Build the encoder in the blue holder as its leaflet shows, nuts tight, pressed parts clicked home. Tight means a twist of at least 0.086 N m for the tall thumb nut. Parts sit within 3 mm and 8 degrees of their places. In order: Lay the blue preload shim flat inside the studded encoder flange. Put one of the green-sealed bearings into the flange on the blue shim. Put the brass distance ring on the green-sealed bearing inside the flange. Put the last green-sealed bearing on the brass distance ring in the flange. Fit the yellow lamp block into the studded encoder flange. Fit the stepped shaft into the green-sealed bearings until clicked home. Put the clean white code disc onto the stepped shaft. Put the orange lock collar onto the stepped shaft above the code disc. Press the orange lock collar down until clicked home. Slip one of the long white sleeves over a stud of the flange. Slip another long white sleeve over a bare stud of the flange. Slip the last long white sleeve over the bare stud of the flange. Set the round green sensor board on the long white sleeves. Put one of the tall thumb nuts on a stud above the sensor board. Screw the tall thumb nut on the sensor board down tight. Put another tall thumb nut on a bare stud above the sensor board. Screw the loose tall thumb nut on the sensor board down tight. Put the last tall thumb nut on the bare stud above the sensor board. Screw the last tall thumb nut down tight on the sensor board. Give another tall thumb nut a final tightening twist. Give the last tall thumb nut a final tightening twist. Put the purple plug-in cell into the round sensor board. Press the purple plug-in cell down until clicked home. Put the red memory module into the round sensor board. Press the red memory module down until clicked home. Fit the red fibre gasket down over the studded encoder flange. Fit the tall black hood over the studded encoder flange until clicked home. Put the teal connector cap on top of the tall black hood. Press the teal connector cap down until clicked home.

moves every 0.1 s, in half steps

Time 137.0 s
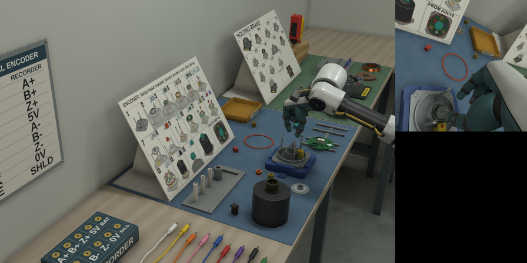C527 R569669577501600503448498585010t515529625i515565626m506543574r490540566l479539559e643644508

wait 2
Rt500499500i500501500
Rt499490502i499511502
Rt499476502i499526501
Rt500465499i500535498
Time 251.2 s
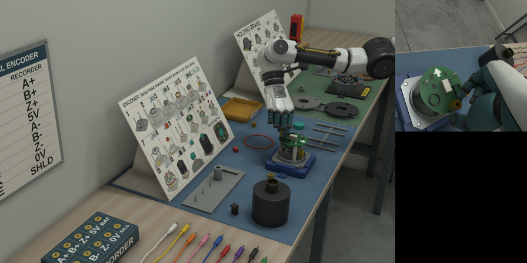C527 R561671580500600500520500402011t515529624i516566625m506543574r490540566l478539560e631619595

hold
hold
R503496498t500505500i500496500
hold
R506496499500504500500i500496500
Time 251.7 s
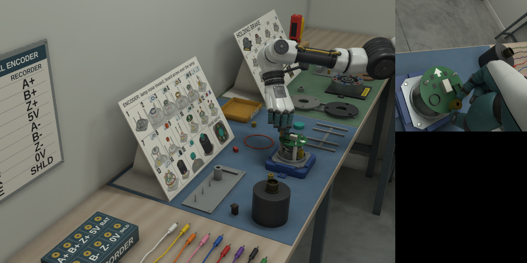C527 R561671580500600500520500402006t515532624i516563625m506543574r490540566l478539560e631620596

R504496500500508500500t500499500i500495500
R504496500500520500500t501503499i500497499
R504496500500536500500t501510497i501492497m500500498r500500498l501500498
R504498500501560502500t502516495i502486495m500500497r500500497
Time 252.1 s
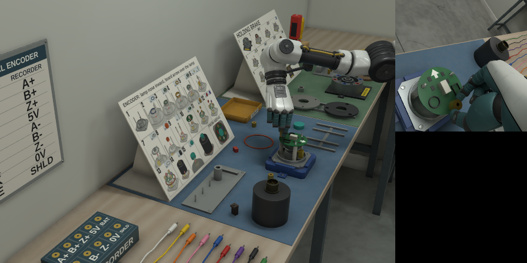C527 R561671580500600500505500400005t514533624i515561625m506544574r490540566l479539559e635624599

R504496500501580502500t503517494i503485494l501500497
R504496500498592501500t503516495m500500497r500500497
R504496500498598501500m500500497r500500497l501500497
R505496497500604500500t504515495i502485495m500500497r500500497
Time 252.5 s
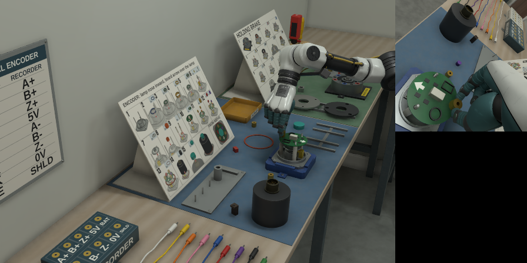C527 R561671581500600500446501416002t513535624i516561625m506544570r490540562l479539556e650635610

R505496497500606500500m500500497r500500497l500500498
R504496495499608503500m500500497r500500497l500500498
R502496496501608502500
R502496496501612502500m500500497r500501498l500501498
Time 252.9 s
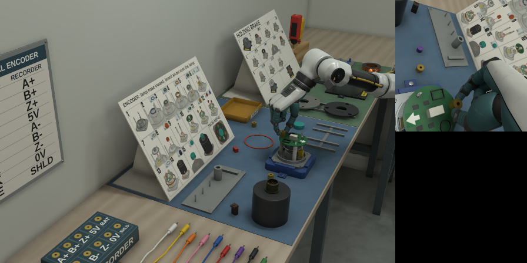C527 R562671581500600500403500476002t513535624i516561625m506544567r491540559l479539553e660645602

R502496496502618499500
R502496496502622499500
R502496496502622499500t505515495m500501498r499501499l500501499
R501496495503618501500
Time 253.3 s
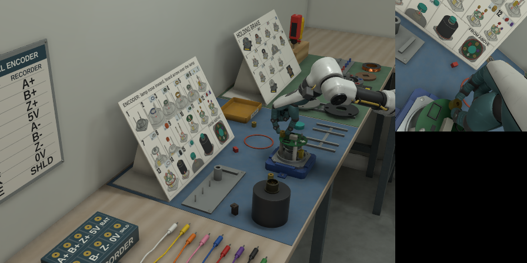C527 R562671581500600499418501557003t514535624i516561625m506544564r490541557l479541552e658647581

R500496496503608501500
R500494496502588499500r500501499l500501499
R501494497502550499500
R501494497502518499500
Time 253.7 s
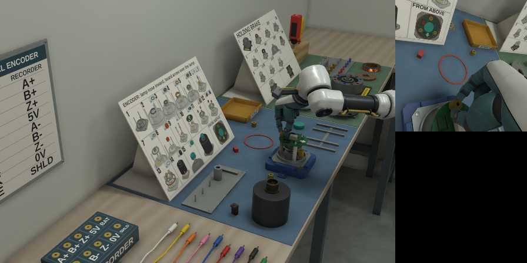C527 R562671581499600500465500594003t514535624i516560625m506545563r490542556l478542551e649640570

hold
hold
R501494497502496499500t503511497i501489497r500501500
R501492497502488499500t501503499i500497499r500501500
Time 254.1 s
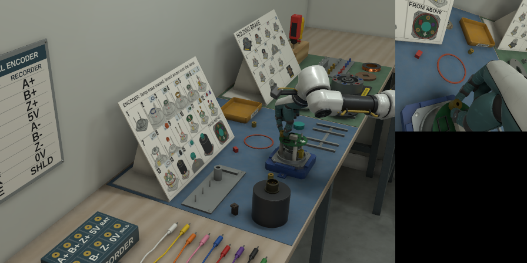C527 R562671581499600500466500594003t514535624i516560625m506545563r490542556l478542551e649639570

R501490497500462500500t500499500i500501500r500499500
R502488499500434500500t500497500i500503500r500499500
R502488499500408500500
R503492501500394500500
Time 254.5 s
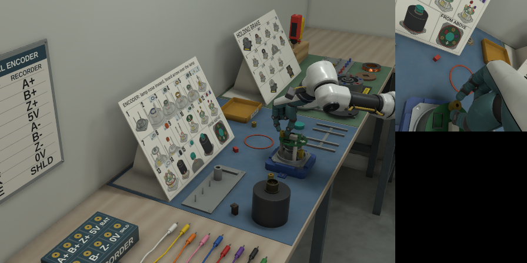C527 R562670580500600500430500571008t514531624i516563625m506545563r490542556l478542550e655645576

R503496501500390500500i500499500
R503498501500388500500t501498500i500501500m500499505r500500503l501498502
R502498499500390500500m500499504r500499503l501498505
R501498497500390500500m500499507r500499507l500499504
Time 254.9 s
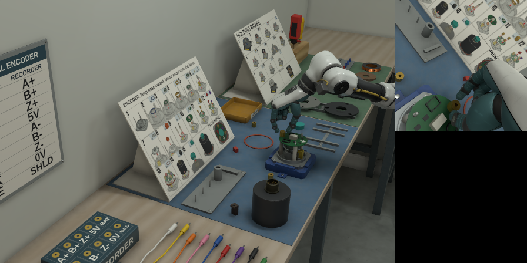C527 R562670581500600501400500501009t514530624i516564625m507544566r490541558l479540553e660647595

R502496496499390498500l500499506
R503496498497394499500m500501504
R502496499497396499500m500501503r500500502l501499504
R500496500497398499500m500500502r500500502
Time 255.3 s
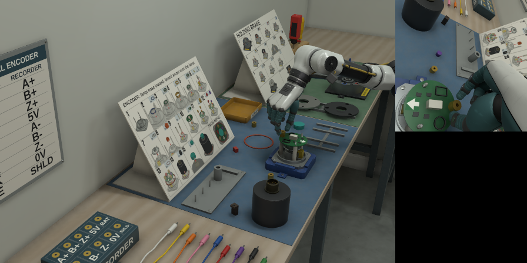C527 R562670581500600501428501431010t515529624i516565625m507544571r490541564l479539559e655639610

R500498500499398498500m500500502l500500501
R500498500499398498500r500500502
R501500497500404500500m500500502
R502500496498416501500
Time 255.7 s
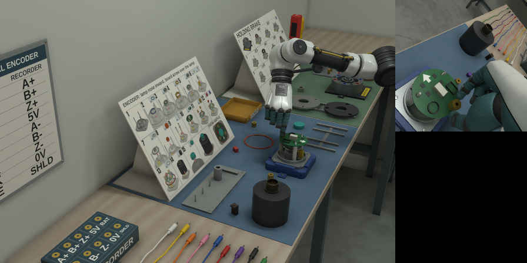C527 R561671581500600501490501400010t515529624i516565625m507544573r490541566l479539560e639628603

R505500497500436500500
R506498499500464500500
hold
hold
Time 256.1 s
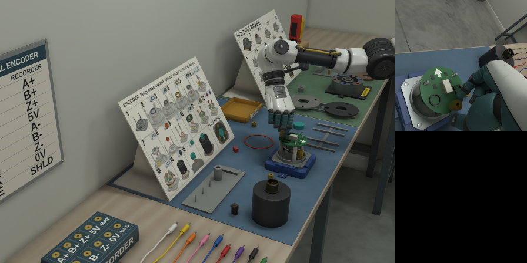C527 R561671580500600500520500402010t515529624i516565625m507544574r490541566l479539560e632620596

hold
hold
hold
R502496496500502500500t501504500i500495500
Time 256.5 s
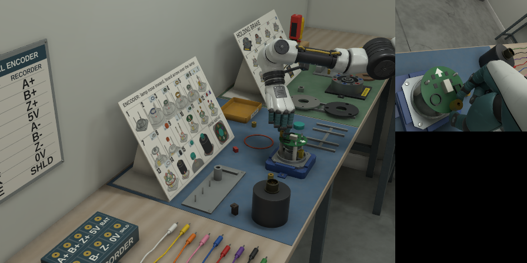C527 R561671581500600500520500402010t515529624i516565625m507544574r490541566l479539560e632620596

hold
R504496500500504500500t500504500i500495500
R504496500500508500500t500499500i500499500
R504496500500520500500t501506498i501493497m500500499r500500499l500500499
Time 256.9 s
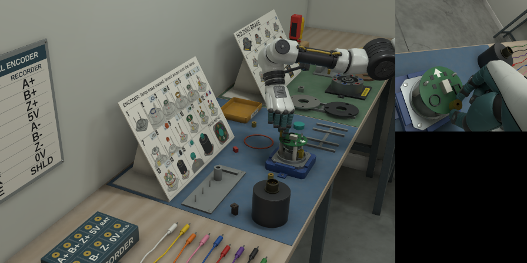C527 R561671580500600500517500401006t515532624i515561626m507544574r490541566l479539560e632621597

R504496500500536500500t501512496i502487495m500500497r500500497l501500497
R503496501501560502500t502516495i503484494
R503496501501580502500m500500497r500500497l501501497
R504496500500592500500m500500497r500500497l501500497
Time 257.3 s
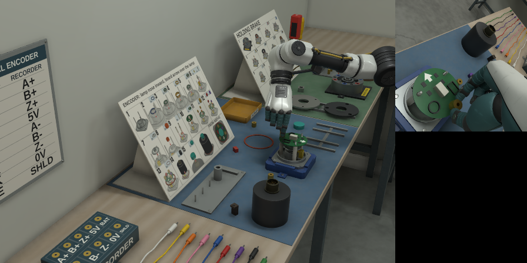C527 R561671581500600501477501403003t515534624i516560625m507544571r490540563l479539557e643630606

R504496500500598500500m500500497l500500498
R504496500498602501500m500500497r500500497l500500498
R503496498499604503500m500500497l500500498
R503496498501606502500m500500497r499500497l500501498
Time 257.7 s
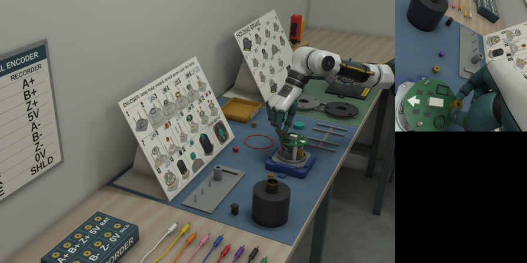C527 R561671581500600500419500441003t514534624i517560625m507544568r491540560l479540554e657641609

R503496498500610500500
R503496498500612500500t504514495m500500497r500501498l500501498
R503496498502618499500
R503496498502622499500
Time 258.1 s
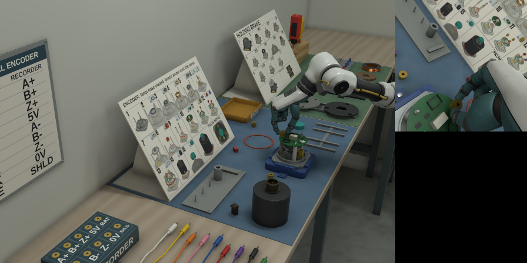C527 R562671581500600499401500517003t515534623i517560625m507544564r490541557l479541552e661648592

R502496496504624500500m500501498r500501499l500501499
R502496496504618500500
R502494496502606499500
R502494496502586499500r499501499
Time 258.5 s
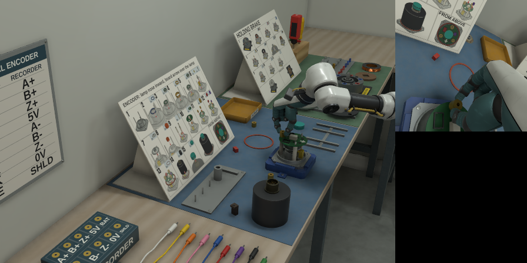C527 R562671581499600499446500584004t515534623i517560625m507545562r490542556l478542551e653643573

R502494496502550499500
R503494498502520499500
R503494498
hold
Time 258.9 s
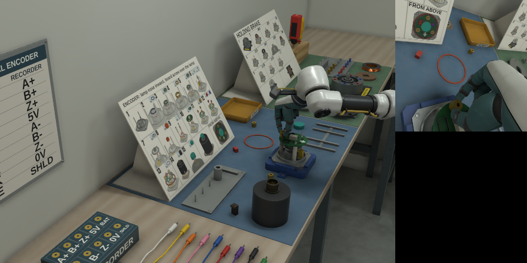C527 R562671581500600500467500594004t513534623i517560625m507545562r490543556l478542551e649639569

Rt506514496i502486495
Rt503507498i501493498
Rt500499500i499500500
Rt499498500i499502500
Rt500496500i500503500
hold
Rt500498500
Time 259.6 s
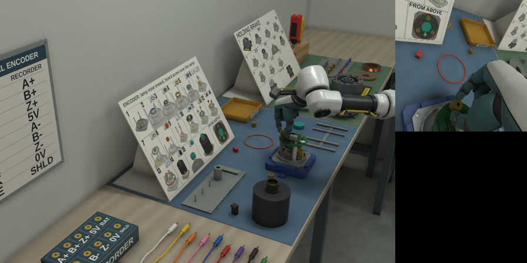C527 R562671580500600500466500594009t513531624i517563625m507545562r490543556l478542551e649639569

Rt500499500i499501500m500499502r500499502l500499501
Rt501499501i499502500m500499507r500499504l500499503
R503486501t501498501i499502500m500498507l501498506
R503468501m500498505r500499506
